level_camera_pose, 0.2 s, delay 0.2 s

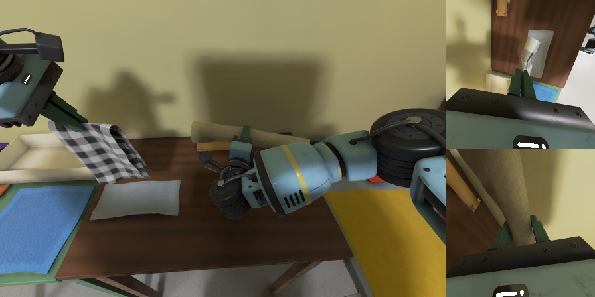R 66 346 400, 24 4 97, 1 -100 4, 41. L -279 210 280, 13 93 33, -1 33 -94, 4. Base. Head 0 45. Camera 1335, 0 71 71, 100 0 0
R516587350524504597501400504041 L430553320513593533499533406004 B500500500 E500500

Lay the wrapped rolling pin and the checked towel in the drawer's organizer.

R517586349524504597501400503035 L431552319513593534499534406000 B429497447
